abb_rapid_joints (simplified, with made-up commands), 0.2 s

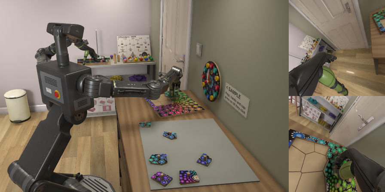R joints 78 38 -68 54 88 -61 -24, 664 -286 50, -1 0 -100, 83 56 -1, 7, tips 15 34 124, 24 56 126, 7 57 125, -10 41 61, -22 40 55. L joints 88 67 -52 125 79 -99 53, 413 270 234, 0 0 -100, -100 0 0, 96, tips 15 12 123, 21 -106 124, 4 -106 125, -13 -107 122, -28 -104 102. Torso joints 366. Base. Camera -718 -1185 748, 70 59 -40, 64 -77 0
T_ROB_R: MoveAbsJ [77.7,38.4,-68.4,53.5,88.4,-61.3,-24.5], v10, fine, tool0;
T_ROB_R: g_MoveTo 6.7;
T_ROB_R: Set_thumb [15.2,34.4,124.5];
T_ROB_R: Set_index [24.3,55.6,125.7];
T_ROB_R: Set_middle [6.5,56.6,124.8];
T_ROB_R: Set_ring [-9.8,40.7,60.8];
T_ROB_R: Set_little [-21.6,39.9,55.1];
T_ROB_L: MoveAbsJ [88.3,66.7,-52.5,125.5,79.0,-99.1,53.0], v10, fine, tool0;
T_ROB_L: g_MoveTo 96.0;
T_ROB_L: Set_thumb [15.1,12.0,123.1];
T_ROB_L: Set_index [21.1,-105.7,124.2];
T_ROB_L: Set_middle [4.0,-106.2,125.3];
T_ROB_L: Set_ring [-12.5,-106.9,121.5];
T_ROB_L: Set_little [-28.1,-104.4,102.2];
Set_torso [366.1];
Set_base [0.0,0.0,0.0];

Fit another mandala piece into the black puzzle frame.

T_ROB_R: MoveAbsJ [77.3,38.1,-68.1,52.9,89.0,-61.4,-26.3], v30, fine, tool0;
T_ROB_R: g_MoveTo 0.0;
T_ROB_R: Set_thumb [14.9,38.0,123.4];
T_ROB_R: Set_index [23.1,53.8,125.1];
T_ROB_R: Set_middle [6.4,54.9,124.0];
T_ROB_R: Set_ring [-9.9,40.9,61.3];
T_ROB_R: Set_little [-21.3,39.9,55.1];
Set_base [0.0,-0.1,0.0];
